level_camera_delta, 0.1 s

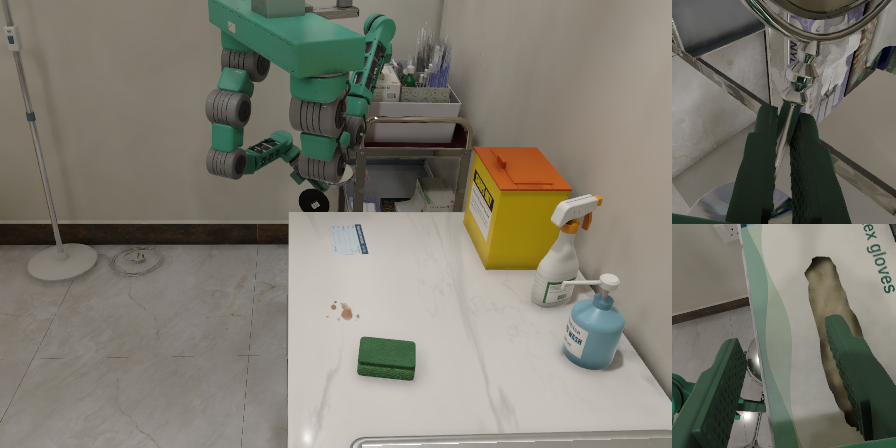R 140 622 2105, -5 74 67, 100 0 7, 56. L 5 1060 2034, 71 67 -23, 63 -74 -22, 11. Base. Camera 1647, 2 51 86, 100 -4 0

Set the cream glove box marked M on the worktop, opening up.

R500518501 L500499500500500500489 B500500500
